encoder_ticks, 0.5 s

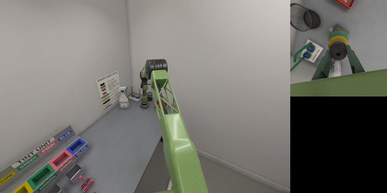R joints -3 56 65 0 58 -99, 1076 62 189, 1 0 -100, -98 -22 -1, 41. Torso joints 728. Head -7 33. Camera 28 184 851, 83 -10 -55, -12 -99 0
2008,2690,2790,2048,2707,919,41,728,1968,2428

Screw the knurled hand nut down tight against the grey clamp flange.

2008,2693,2786,2047,2715,1437,32,728,1968,2429
